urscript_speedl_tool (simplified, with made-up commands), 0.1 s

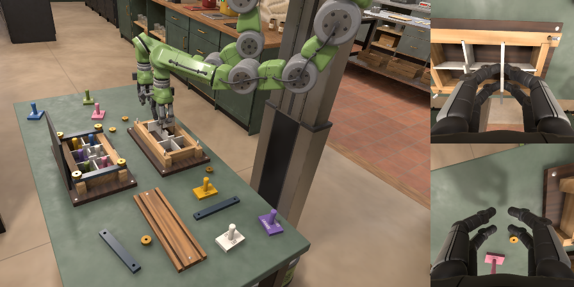R -262 624 1256, 0 100 0, 40 0 -92, 19, tips 19 -18 146, 18 18 147, -18 18 147, -18 -19 146. L -157 601 1040, 0 100 -1, -56 0 83, 0, tips 19 7 146, 18 -8 146, -18 -8 146, -18 7 146. Base. Camera 697, 5 55 83, 100 -9 0

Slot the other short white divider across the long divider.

right: speedl(in_tool([0.000, 0.000, 0.000, 0.00, 0.00, 0.00]), a=5)
right: rq_move(215)
right: set_thumb([0.000, 0.000, 0.000])
right: set_index([0.000, 0.000, 0.000])
right: set_middle([0.000, 0.000, 0.000])
right: set_ring([0.000, 0.000, 0.000])
left: speedl(in_tool([-0.003, 0.002, 0.044, 0.00, 0.00, 0.00]), a=5)
left: rq_move(254)
left: set_thumb([0.000, 0.000, 0.000])
left: set_index([0.000, 0.000, 0.000])
left: set_middle([0.000, 0.000, 0.000])
left: set_ring([0.000, 0.000, 0.000])
set_base([0.000, 0.000, 0.00])
